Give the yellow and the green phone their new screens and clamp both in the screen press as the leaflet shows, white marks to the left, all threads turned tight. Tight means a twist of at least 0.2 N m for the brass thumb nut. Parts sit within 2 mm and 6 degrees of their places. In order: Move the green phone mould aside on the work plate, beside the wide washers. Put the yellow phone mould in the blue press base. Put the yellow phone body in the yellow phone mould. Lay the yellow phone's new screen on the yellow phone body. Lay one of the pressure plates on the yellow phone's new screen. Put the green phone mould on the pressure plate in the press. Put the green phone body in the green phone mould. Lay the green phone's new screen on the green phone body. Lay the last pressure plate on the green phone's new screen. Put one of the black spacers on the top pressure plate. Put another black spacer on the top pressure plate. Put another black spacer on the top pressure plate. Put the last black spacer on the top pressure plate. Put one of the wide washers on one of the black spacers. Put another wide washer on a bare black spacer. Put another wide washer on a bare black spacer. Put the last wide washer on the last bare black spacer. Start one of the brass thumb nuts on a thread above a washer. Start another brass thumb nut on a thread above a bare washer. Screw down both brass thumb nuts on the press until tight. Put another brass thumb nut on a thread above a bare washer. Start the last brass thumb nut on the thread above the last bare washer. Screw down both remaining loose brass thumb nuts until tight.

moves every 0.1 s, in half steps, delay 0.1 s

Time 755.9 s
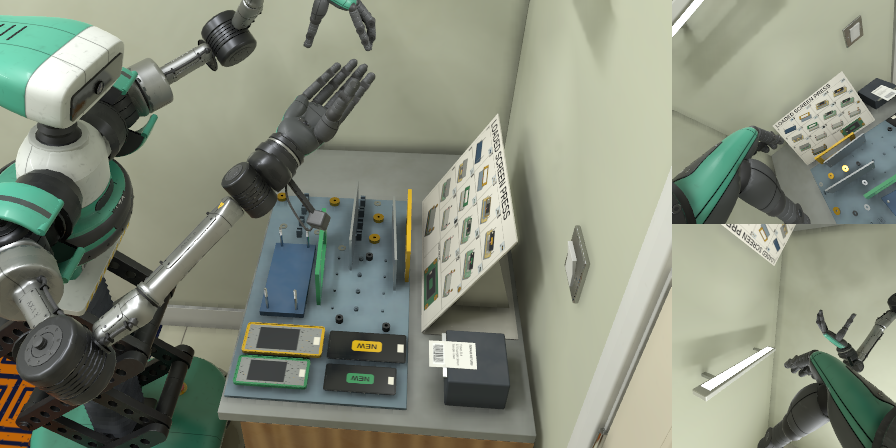C541 R508625467571431512513529595096t515488623i521606624m504606625r487607622l472604602e405680390 L499653557500600500401500511096t515512623i521394624m504394625r487393622l472396602e435669600

R507594458611498597500
R497616464607502595500e488510492
R485628472598510591500e488504492
R471634481590516588500e490502494
R458638487582520584500e490504494
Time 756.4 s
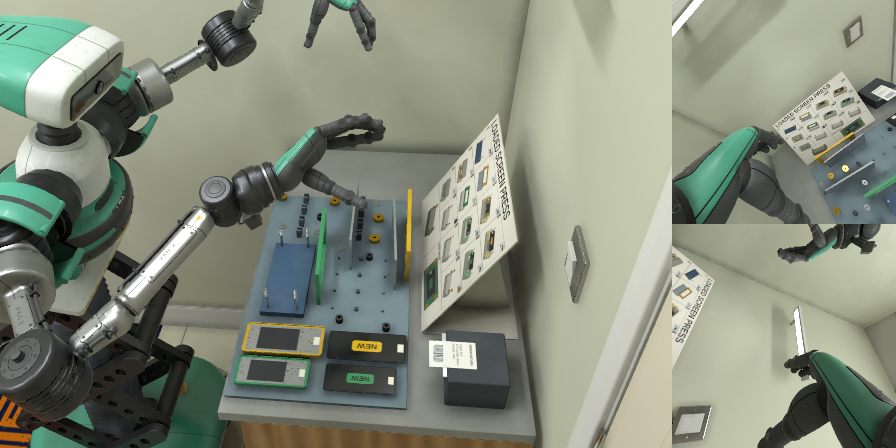C541 R509657456596520480528449581096t515488623i521606624m504606625r487607622l472604602e398682386 L499653557500600500401500511096t515512623i521394624m504394625r487393622l472396602e435669600

R446632491572526576500e494506496
R436624494562528572500e494504496
R432612496552528565500e496504498
R430594496542530557500e500504500
R432582498533528551500e504504502
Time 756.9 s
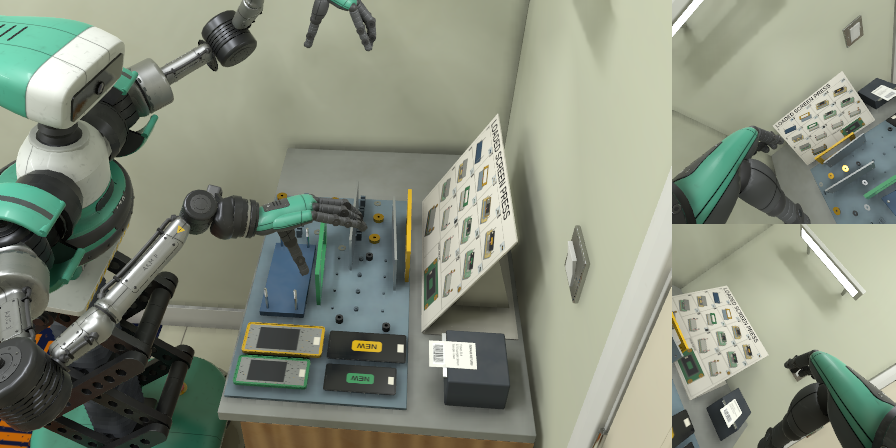C541 R491695454553585494582451530096t515488623i521606624m504606625r487607622l472604602e391683382 L499653557500600500401500511096t515512623i521394624m504394625r487393622l472396602e435669600

R438566500525524543500e506504502
R448552499519520534500e508502504
R460538499513516526500
R472522499506510516500
R484510500502504508500
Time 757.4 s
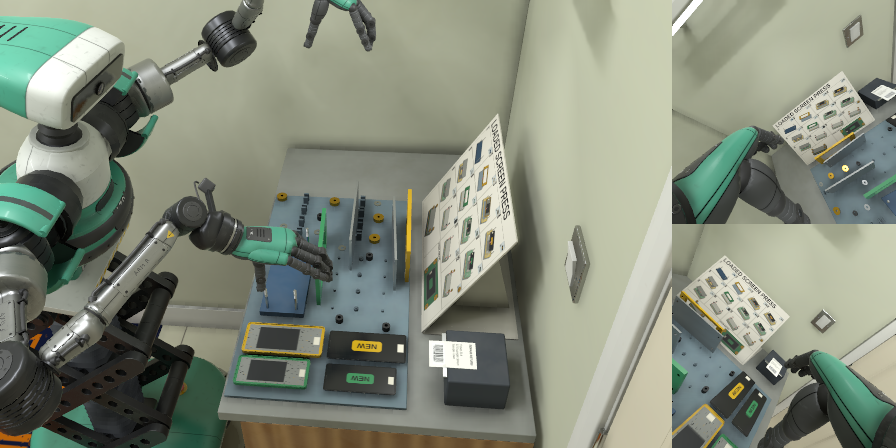C541 R478707454527596502596473509096t515488623i521606624m504606625r487607622l472604602e389683382 L499653557500600500401500511096t515512623i521394624m504394625r487393622l472396602e435669600

hold
R498500500
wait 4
R496500500
R494500500
hold
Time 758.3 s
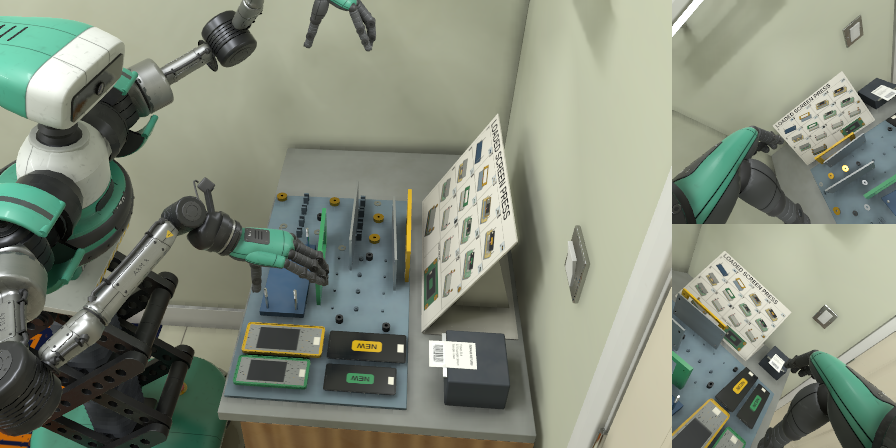C541 R477708454525597502596475508096t515488623i521606624m504606625r487607622l472604602e389683382 L499653557500600500401500511096t515512623i521394624m504394625r487393622l472396602e435669600

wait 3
Li501500500r500507501l500501500
Li502500500m501500500r500533498l502518507
Lm502500500r502561474l505549500
Li502500500r502555453l507563474
Lr504531452l505544455
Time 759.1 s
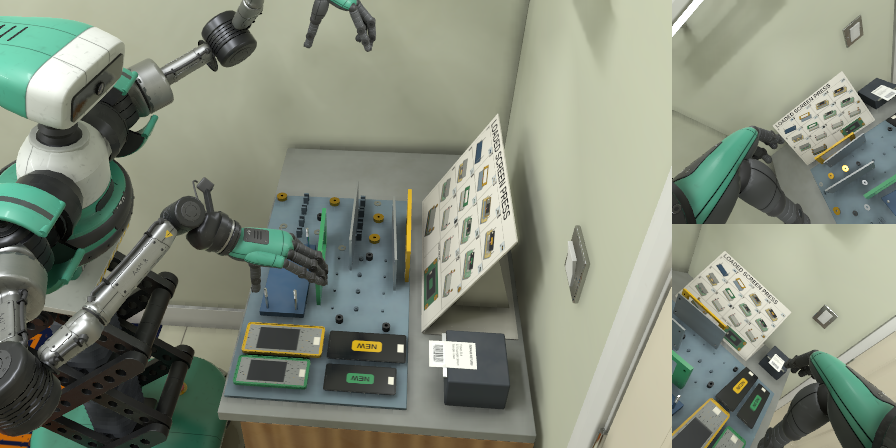C541 R477708454525597502596475508096t515488623i521606624m504606625r487607622l472604602e389683382 L499653557500600500401500511096t515512623i523395624m505394625r486430618l473417609e435669600

Lr502506472l503515461
Lr500501491l501501482
Lr500500494l501500493
L494510496t500495501i500508501m500505500l501500496
L492530488t500490501i500514501m500511500e498508508
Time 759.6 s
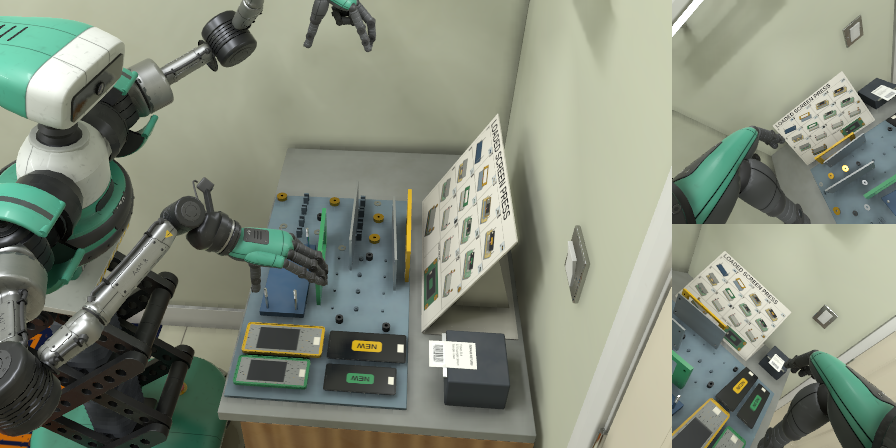C541 R477708454525597502596475508096t515488623i521606624m504606625r487607622l472604602e389683382 L499653557500600500401500511096t515512623i524395624m506394625r490460569l479462563e435669600

L489554478500498500500t500489501i500514500m500512500e490512518
L487578468t500487500i500511500m500512500e489526524
L485594462t500488500i500512500m500512500e493536520
L485604460t500487500i500513500m500512500
L483600458t500487500i500512500m500512500
